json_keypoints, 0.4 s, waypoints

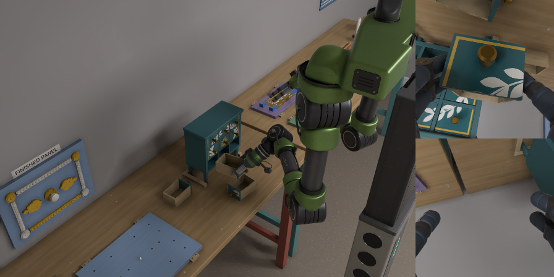R 526 -387 289, 63 15 -76, 1 98 20, 96, tips 0 -57 145, 12 55 147, -12 56 146. L 458 39 185, 64 -5 -76, -5 99 -11, 65, tips 0 40 145, 12 -41 146, -12 -43 146. Base. Camera -294 1188 1375, 49 -62 -61, -79 -61 -2
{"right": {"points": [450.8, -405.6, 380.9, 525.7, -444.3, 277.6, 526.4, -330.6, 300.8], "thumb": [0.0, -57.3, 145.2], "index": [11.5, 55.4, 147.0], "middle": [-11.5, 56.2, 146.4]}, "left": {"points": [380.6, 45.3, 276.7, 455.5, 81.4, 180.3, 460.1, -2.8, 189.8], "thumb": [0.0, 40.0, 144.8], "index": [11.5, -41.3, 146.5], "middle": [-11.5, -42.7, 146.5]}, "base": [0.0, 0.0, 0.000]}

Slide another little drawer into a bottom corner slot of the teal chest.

{"right": {"points": [450.4, -406.1, 380.6, 525.4, -444.8, 277.4, 526.1, -331.0, 300.6], "thumb": [0.0, -57.4, 145.1], "index": [11.5, 55.8, 146.9], "middle": [-11.5, 55.5, 146.1]}, "left": {"points": [382.7, -119.7, 213.3, 463.5, -95.5, 121.0, 463.1, -165.0, 129.0], "thumb": [0.0, 15.0, 139.8], "index": [11.5, -21.6, 143.6], "middle": [-11.5, -20.1, 143.3]}, "base": [0.1, -0.1, 0.000]}
